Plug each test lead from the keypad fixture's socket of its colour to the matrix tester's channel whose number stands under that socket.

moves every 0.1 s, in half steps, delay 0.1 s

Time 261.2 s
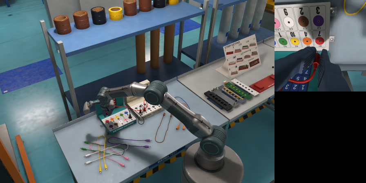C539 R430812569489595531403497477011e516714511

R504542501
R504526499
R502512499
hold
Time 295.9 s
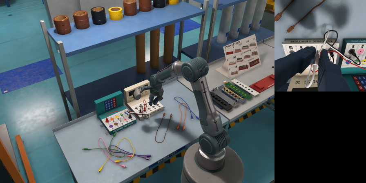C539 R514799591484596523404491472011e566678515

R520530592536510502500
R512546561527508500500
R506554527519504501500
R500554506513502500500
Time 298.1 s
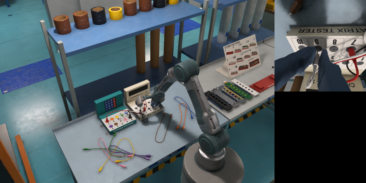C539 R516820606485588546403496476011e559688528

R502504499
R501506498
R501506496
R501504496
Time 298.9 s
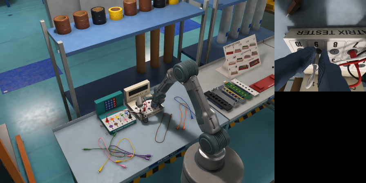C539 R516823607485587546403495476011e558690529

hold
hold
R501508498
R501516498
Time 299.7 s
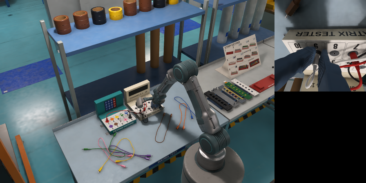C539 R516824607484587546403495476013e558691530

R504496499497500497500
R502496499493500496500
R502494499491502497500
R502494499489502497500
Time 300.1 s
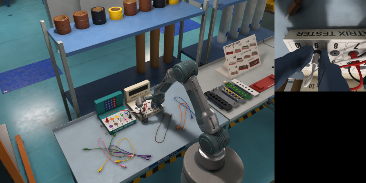C539 R516823607486590542403496477016e558691530

R501494498488500495500
R501494498486500496500
R501494498481500493500
R501492498472500490500
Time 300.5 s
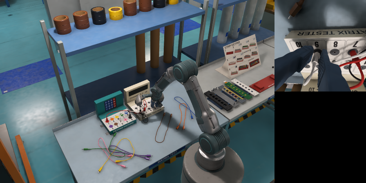C539 R516823606490594532403497478016e558692532

R503492497465502490500
R503494495463502488500
R503496495472500492500
hold
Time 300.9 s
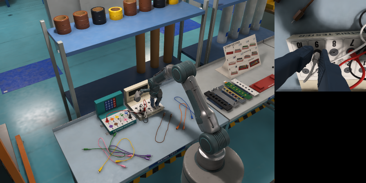C539 R516822606498600509402499479016e557697537

R503496497
R503498497500502500484
hold
hold
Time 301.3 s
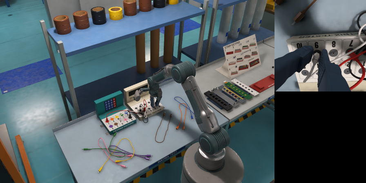C539 R517822606498600508402499479015e557697537

hold
hold
R504506499
R504520499
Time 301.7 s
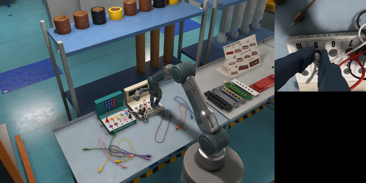C539 R516822606497600508402499479012e557697538

R504532499
R504540499
R506536498499500498500
hold
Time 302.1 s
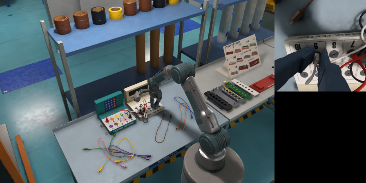C539 R516825606497599510402499479012e556699539

R505516496
R505498496
R505492496
R505490496
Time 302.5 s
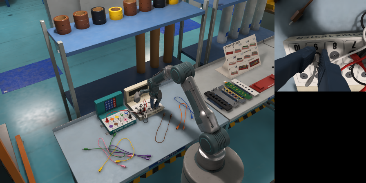C539 R516825606498600508402499479012e556699539

hold
hold
R503494497
R501496498500500500510
R501498498500500500505
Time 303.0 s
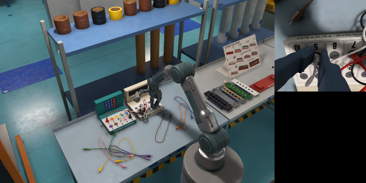C539 R516825606497600508402499479013e556699539

hold
R502498499
hold
hold
hold
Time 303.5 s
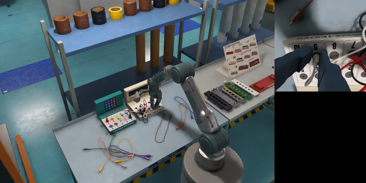C539 R516825606497600508402499479017e556699539

hold
R499494498
R499482498
R500464500
R501438498498498501500
R503418495496492501500
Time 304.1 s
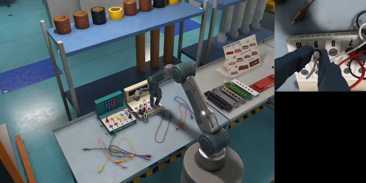C539 R516818606497600508402499478017e557696536

R510414491487474500500
R520428483479456498515
R530450476474446497500
R538468466474444496500
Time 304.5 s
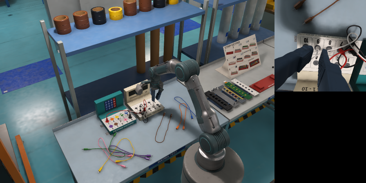C539 R520804603497600495412495453017e562692534

R542484460475446493500
R542492460476446491500
R541498462477444486500
R540498465476444484500
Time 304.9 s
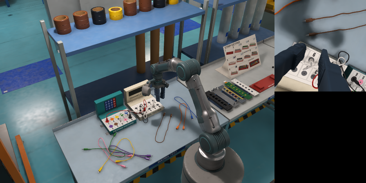C539 R528801595509597479437489423032e562693535

R538498466480446481500
R538496466481446479500
R538494466485446477500
R536496468486446475500
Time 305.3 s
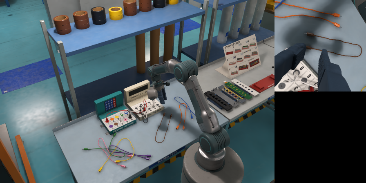C539 R536801589532591474469484406032e558694535

R536496468490446474500
R534498469492446473500
R534498469494446473500
R534500469498446471500
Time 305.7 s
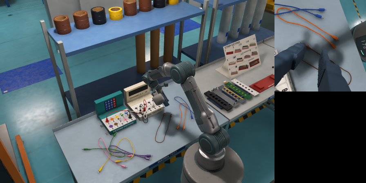C539 R544801583556582487505481402032e553693530

R534502467502446472500
R534504467504446474500
R536510466507446475500
R534514469509446474500
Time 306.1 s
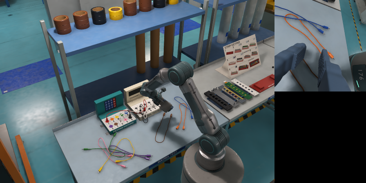C539 R551803576571569515539479410032e550688520

R534520467513446475500
R532526469516448478500
R534532475519448482500
R537538485520450483500
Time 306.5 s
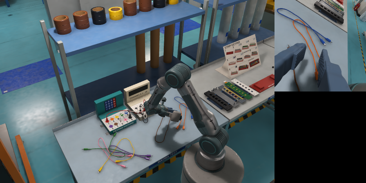C539 R558808570568553550567480429032e544688514

R535542498519452486500
R532546509518456490500
R528544517515464493500
R525540520511474497500
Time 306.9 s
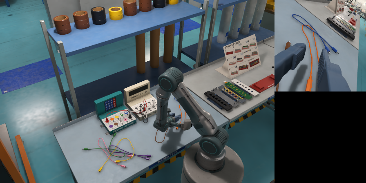C539 R564818572552540576585482451032e535698519

R520530517508486498500
R514518510
R507508504
hold
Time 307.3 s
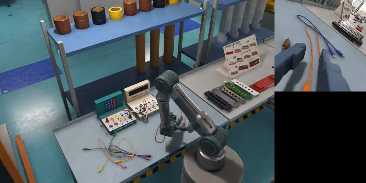C539 R567823574547537580588483456032e533705525

hold
hold
R500484500
R498470501
R488448502
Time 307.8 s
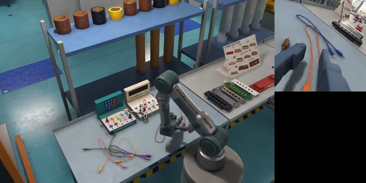C539 R567821575548537580588483456032e535702524

R474432504501498502500
R453420510
R432420517500498500500
R409442524500496500500
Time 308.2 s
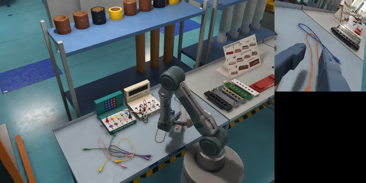C539 R559807576547537580588483456032e542689513

R397474525
R394512528
R404540527500496500500
R443566532
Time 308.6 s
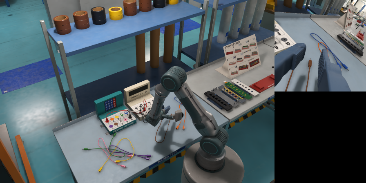C539 R538804582546537581589483457032e535693511

R484578536501496502500
R512572534
R523552527
R520532517
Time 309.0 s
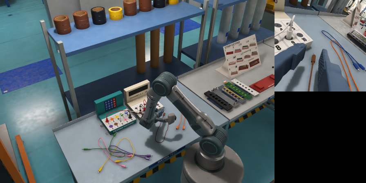C539 R534819589544537581590483459032e529705520

R513518509
R507508504
hold
hold
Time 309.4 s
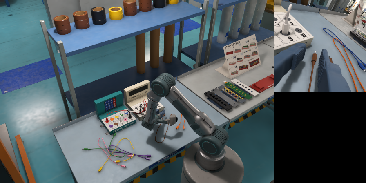C539 R536823591544537582590483459032e528707523

hold
R507506508500494500490
R510516518502490499500
R513522521502490499500
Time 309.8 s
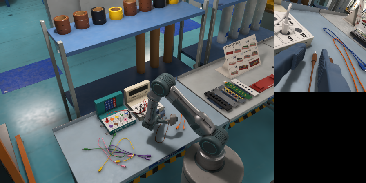C539 R536824592542537583591483462031e529709525

R513522521500492500495
R514522519500494500500
R515524514
R512522511
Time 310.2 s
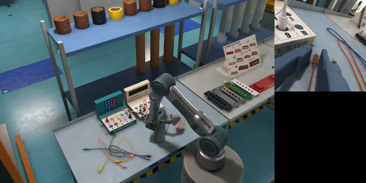C539 R539829596538537585593483466019e529713530

R509520508
R506512505
R507510502498500499497
R507510502
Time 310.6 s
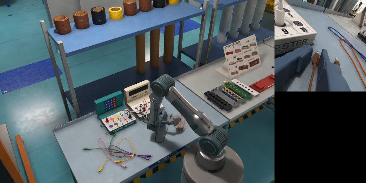C539 R539831597537536586593484467018e529715531

hold
hold
R512508498498502499485
hold
